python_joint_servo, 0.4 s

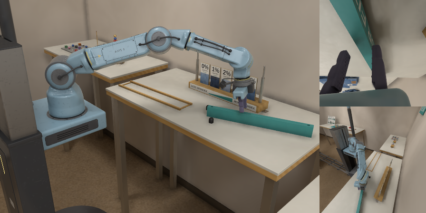R joints 35 68 -24 43 -1 74 -2, 595 -506 71, 6 -17 -98, 93 37 0, 38. Torso joints 575. Base. Camera -458 -1183 616, 60 68 -41, 75 -66 0
arm.servo_j([0.603, 1.192, -0.420, 0.745, -0.013, 1.289, -0.039])
arm.gripper.move(0.038)
torso.move(0.575)
base.move(0.000, 0.000, 0.000)

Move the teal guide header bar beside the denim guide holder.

arm.servo_j([0.605, 1.231, -0.405, 0.775, 0.018, 1.206, -0.015])
